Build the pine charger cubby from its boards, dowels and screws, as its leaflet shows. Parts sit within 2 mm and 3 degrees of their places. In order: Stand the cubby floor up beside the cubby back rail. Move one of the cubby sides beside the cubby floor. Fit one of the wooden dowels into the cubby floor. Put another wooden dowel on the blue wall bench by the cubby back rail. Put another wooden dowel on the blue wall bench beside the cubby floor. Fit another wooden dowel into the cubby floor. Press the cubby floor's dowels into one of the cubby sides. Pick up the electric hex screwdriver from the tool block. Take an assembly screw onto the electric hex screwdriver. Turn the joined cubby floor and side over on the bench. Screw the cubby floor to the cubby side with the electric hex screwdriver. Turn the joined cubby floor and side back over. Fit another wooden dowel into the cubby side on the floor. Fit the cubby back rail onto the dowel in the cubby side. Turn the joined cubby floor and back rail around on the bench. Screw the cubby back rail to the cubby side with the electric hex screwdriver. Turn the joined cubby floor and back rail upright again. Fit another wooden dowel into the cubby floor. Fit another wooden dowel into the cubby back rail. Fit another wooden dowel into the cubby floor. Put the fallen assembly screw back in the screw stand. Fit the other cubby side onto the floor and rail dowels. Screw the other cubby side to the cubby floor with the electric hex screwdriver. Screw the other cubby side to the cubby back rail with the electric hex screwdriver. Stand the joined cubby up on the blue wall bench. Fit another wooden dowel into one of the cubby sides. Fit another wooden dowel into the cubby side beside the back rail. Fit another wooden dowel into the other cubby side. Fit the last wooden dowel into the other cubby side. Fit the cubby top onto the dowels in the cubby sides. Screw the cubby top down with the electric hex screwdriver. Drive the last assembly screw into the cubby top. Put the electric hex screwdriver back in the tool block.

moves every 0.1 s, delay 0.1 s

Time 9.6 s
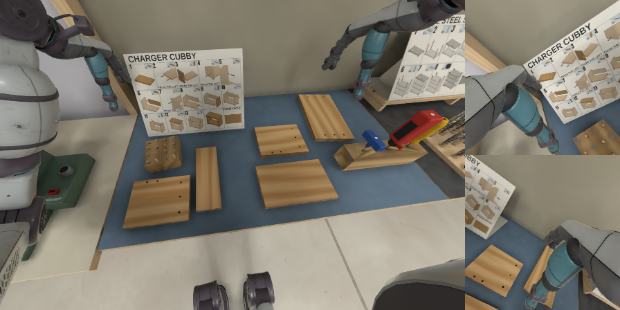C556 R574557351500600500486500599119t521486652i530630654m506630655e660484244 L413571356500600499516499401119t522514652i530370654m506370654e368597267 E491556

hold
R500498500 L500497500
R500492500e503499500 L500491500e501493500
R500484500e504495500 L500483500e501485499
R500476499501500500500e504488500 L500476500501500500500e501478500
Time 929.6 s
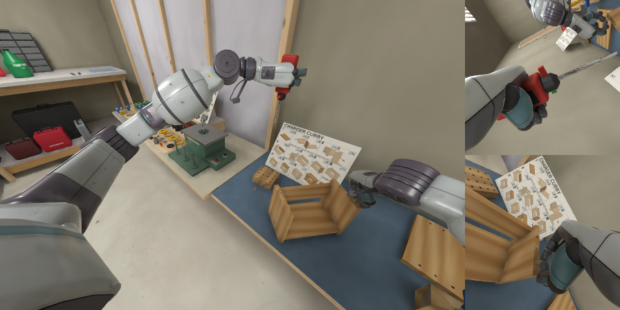C537 R618621339529596498523495597000t524545633i528567635m509556579e651558214 L557527398580510559440512579000t513444640i527462631m508456597e403570353 E533536

Rt500498500i500502500
Rt500496500i499504500
Rt500495500i499505500
Rm500500501
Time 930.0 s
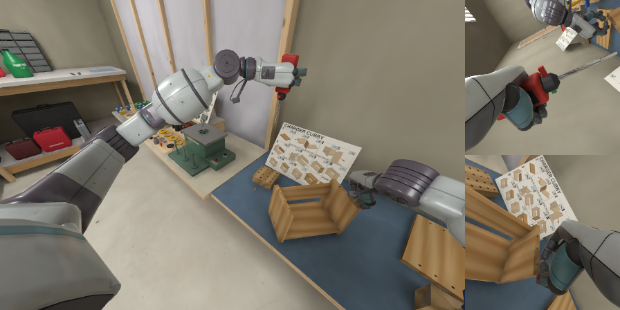C537 R618621339529596498523495597000t523543633i527570635m509556579e651559214 L557527398580510559440511579000t513444640i527462631m508456597e403570353 E533536

Rt501500500i500503500m500499506
R500500500501500501500t501502500m500500507
R500499500501500506500m500500507
R501497499500500511500m500500507
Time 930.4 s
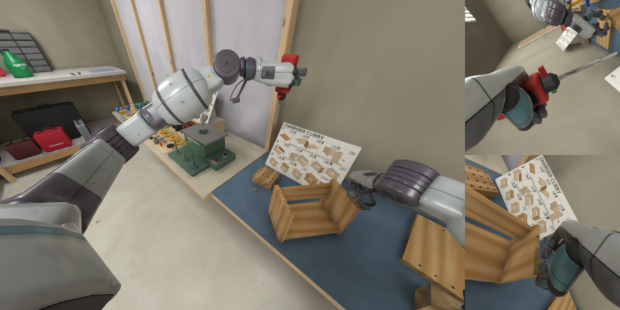C537 R618621339529596499523494597004t524540633i527574635m509555584e651559214 L557527398580510559440511579000t513444640i527462631m508456597e403570353 E533536

R503496499500500513500m500499506e503496488
R502497500500500514500
R501497500500500515500
R502498500500500514500m500500501
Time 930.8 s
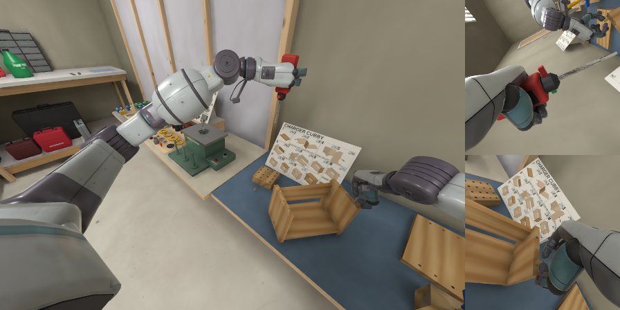C537 R618620339513599499523498597002t524542633i527574635m509554592e652558210 L557527398580510559440511579000t513444640i527462631m508456597e403570353 E533536

R502498500500500509500
hold
hold
hold
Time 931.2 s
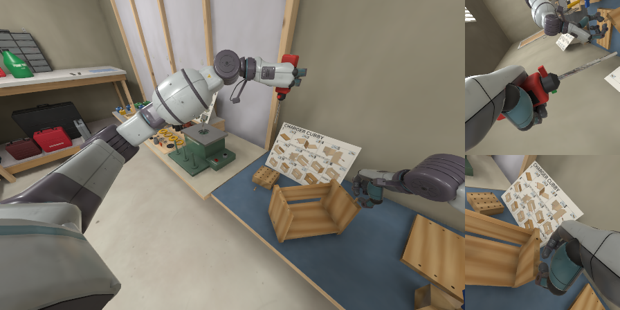C537 R618620339500600499524501597002t524542633i527574635m509554593e652559207 L557527398580510559440511579000t513444640i527462631m508456597e403570353 E533536

Rt500503500i500497500
Rt500505500i500496500
Ri500496500
Rt500504500i501496500
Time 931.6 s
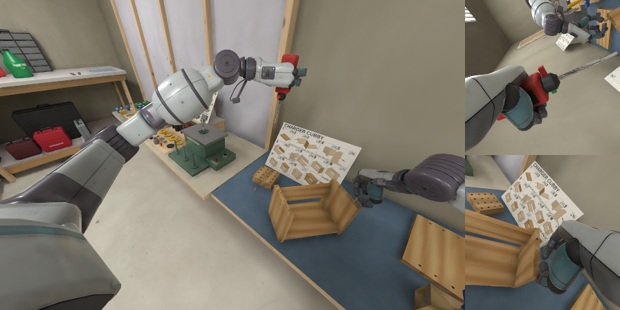C537 R618620339500600499524501597000t524545633i527572635m509554593e652559207 L557527398580510559440511579000t513444640i527462631m508456597e403570353 E533536

Rt500498500i501496500
Rt500498500i501496501
Rt500501499i500499499
Rt501510496i501493496m500500498
R499502500t502519491i502486491m500499496
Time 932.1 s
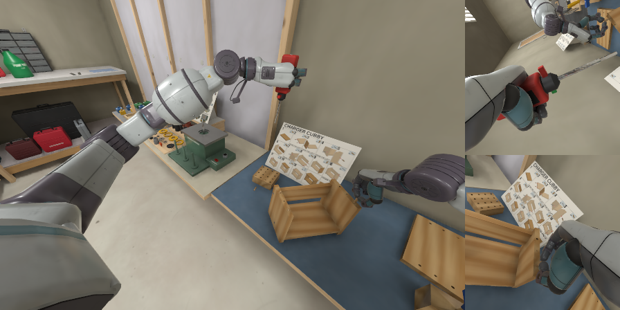C537 R618620339500600499524501597000t524545633i528567635m509554593e652559207 L557527398580510559440512579000t513444640i527462631m508456597e403570353 E533536

R498505500501499500500t503519490i503486491
R498510500i503485490m500500496
R498516500i502484490m500500496
R499520500m500500496
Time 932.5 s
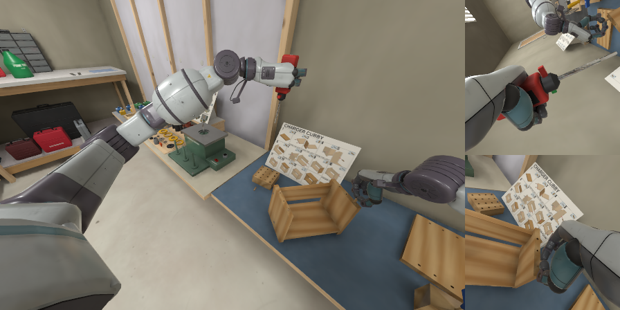C537 R618621340500600500523500597000t523547633i528567634m509554588e652559207 L557527398580510559440511579000t513444640i527462631m508456597e403570354 E533536

R499523500i503485491m500500496
R499526500t503515493i502487493m500500497e499507502
R499530500t503513495i502490495m500501498
R498530500t502511496
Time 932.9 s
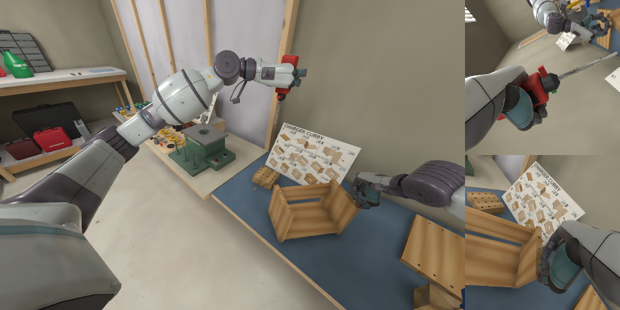C537 R618624340500600501523499597000t524547631i529567634m509554583e653561207 L557527398580510559440511579000t513444640i527462631m508456597e404570354 E533536

Rt501509498i498493498m500501501
Rt502506500i499495500m500500502
Rt502504502i499498502m500500503
R499525500
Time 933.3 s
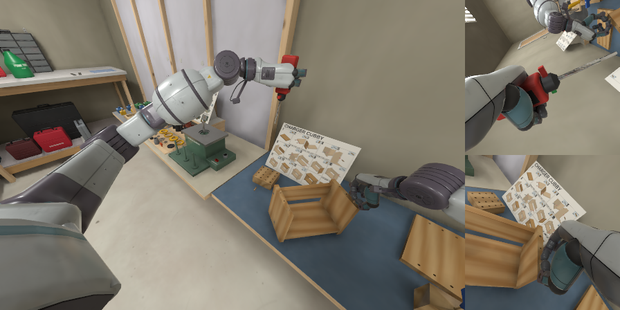C537 R618625340499600502523498597000t522547629i529566632m509555584e653561207 L557527398580510559440511579000t513444640i527462631m508456597e404570354 E533536

Rm500500503
hold
R499519500
R499508500
R499502500
